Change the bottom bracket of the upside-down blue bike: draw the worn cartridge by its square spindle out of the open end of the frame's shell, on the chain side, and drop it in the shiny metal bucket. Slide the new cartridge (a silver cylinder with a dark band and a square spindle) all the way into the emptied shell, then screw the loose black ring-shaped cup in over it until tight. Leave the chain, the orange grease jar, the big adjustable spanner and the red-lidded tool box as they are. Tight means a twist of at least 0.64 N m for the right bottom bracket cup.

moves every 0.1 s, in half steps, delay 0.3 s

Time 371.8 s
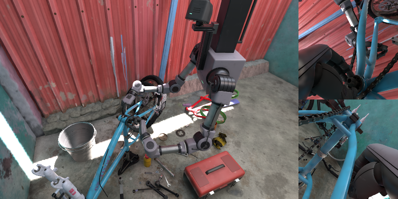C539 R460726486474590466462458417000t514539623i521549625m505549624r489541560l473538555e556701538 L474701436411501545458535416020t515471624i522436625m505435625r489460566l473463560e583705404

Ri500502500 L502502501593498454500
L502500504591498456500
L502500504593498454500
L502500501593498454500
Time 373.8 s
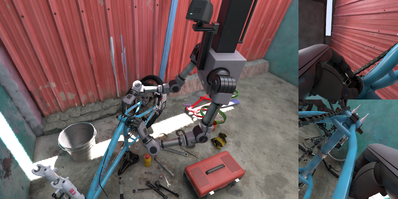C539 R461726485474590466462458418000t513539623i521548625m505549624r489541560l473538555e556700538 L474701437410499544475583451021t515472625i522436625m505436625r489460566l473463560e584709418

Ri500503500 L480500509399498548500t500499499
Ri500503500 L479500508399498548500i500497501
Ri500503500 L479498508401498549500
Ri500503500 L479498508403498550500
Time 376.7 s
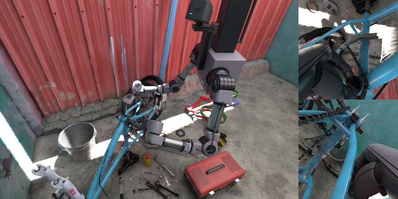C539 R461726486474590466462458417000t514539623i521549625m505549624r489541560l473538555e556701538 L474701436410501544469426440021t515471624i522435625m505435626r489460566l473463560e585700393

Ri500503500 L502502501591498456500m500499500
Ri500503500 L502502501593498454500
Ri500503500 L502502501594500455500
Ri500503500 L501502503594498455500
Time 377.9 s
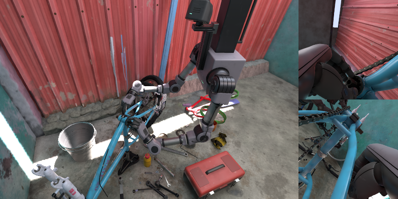C539 R461726486474590466462458417000t514539623i521549625m505549624r489541560l473538555e556701538 L474701436411501545499600496021t515471624i522435625m505435625r489460566l473463560e592712429

Ri500503500 L502498501521498489500
Ri500502500 L496498500
Ri500502500 L491498504
L489500507
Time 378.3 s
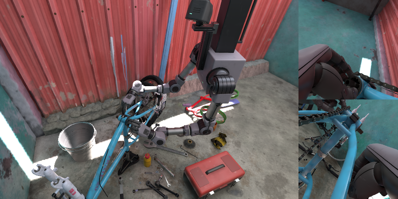C539 R461726486474590466462458417000t514539623i521549625m505549624r489541560l473538555e556701538 L474702437411500545523585547021t515471624i522435625m505435625r489460566l473463560e598712440

Ri500503500 L485500509494500501500
Ri500503500 L483500508463500517500
Ri500503500 L483498508424500538500m500500502
Ri500503500 L483498508406502545500t499500500i500501500
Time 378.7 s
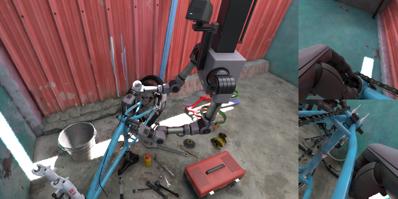C539 R461726486474590466462458417000t513539623i521548625m505549624r489541560l473538555e556700538 L473701437410500544523585547021t515471624i522435625m505435624r489460566l473463560e597712440

Ri500503500 L483498508402502547500
Ri500503500 L484498511401502549500t498500500i500501500
Ri500503500 L484500511402500547500t498500500m500495502
Ri500503500 L484500511399500548500m500494503
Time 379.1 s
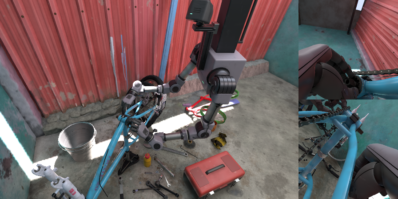C539 R461726485474590466462458418000t513539623i520548625m505549624r489541560l473538555e556700538 L473701436410500544497600494020t516471624i522435625m505438624r489460566l473463560e588711425

Ri500503500 L484500511399500548500
Ri500503500 L484500511399500548500m500493503
Ri500503500 L482502510399500548500
Ri500503500 L482502510398500547500i500501501m500491504
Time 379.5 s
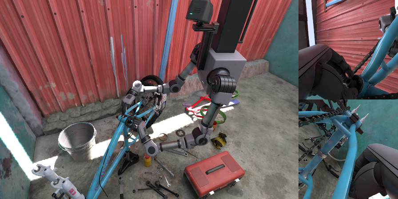C539 R461726485474590466462458418000t513539623i520548625m505549624r489541560l473538555e556700538 L473701437410499544466563431019t515471624i522435625m505439624r489460566l473463560e582707411

Ri500503500 L481502507399500548500
Ri500503500 L481500507401500549500m500490504
Ri500503500 L481500507400498550500m500489504
Ri500503500 L480500506400498550500
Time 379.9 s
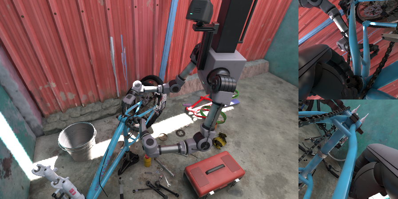C539 R461726485474590466462458418000t513539623i521548625m505549624r489541560l473538555e556700538 L474701437411500545456487411019t514471624i522435625m505439624r489460566l473463560e582702399

Ri500503500 L480498506401498549500t501500500m500489504
Ri500503500 L480496506400498550500m500489504
Ri500503500 L480496506400500550500t500499500i500499500m500489504
Ri500503500 L480496506403500550500t500499500i500498500m500488504
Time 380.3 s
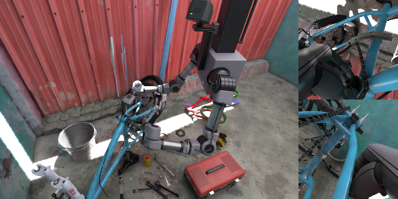C539 R461726486474590466462458418000t513539623i521549625m505549624r489541560l473538555e556700538 L474702437411501545474418449020t514472625i522437625m505437624r489460566l473463560e585700394

Ri500503500 L478496505405498549500t499498500m500488505
Ri500503500 L480494506439498533500
Ri500503500 L480494509478498512500
Ri500502500
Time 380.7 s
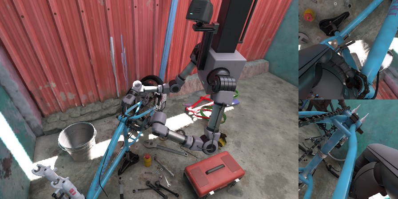C539 R461726486474590466462458418000t513539623i521549625m505549624r489541560l473538555e556700538 L474702437411501545505401511021t516472625i522436625m505436624r489460566l473463560e589703398

Ri500502500 L478494505t498499500
Ri500503500 L481494504t498501500i500498500m500487505
Ri500503500 L488496500t498505499i501494500m500483504
Ri500503500 L498496496501500503500t498506499m500482504
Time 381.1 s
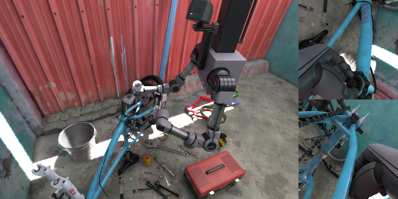C539 R461726486474591466462458418000t514539623i521549625m505549624r489541560l473538555e556700538 L474702437410501544517409537021t516471625i522435625m505435625r489460566l473463560e592706404

Ri500503500 L500496496512500496500t499506500i500497500m500482504
Ri500503500 L501500498527500486500t500502500m500500499
Ri500502500 L503502499552500474500t501500501m500510497
L501500498574500464500m500511497
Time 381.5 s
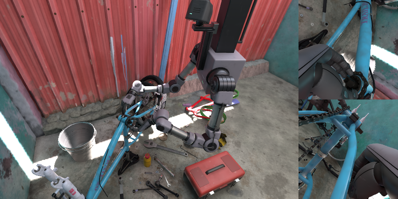C539 R460726486474590466462458417000t514539623i521549625m505549624r489541560l473538555e556701538 L473701437410500544516407533037t514476624i523429625m505418629r489460566l473463560e592705401

Ri500502500 L499500497588500458500m500507498
L501500498591500456500
Ri500503500 L503500499589500457500
Ri500503500 L503500499590500455500
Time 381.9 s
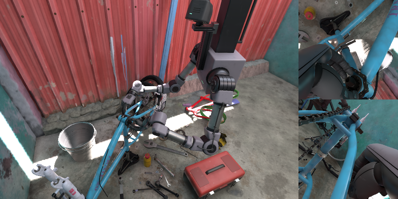C539 R460726486474590466462458417000t514539623i521549625m505549624r489541560l473538555e556701538 L474701437410500544491402482032t515476625i523430625m505429626r489460566l473463560e587701393

Ri500503500 L500500500589500457500
Ri500502500 L500500500590500458500
L500502500590500458500
L502502501591500456500
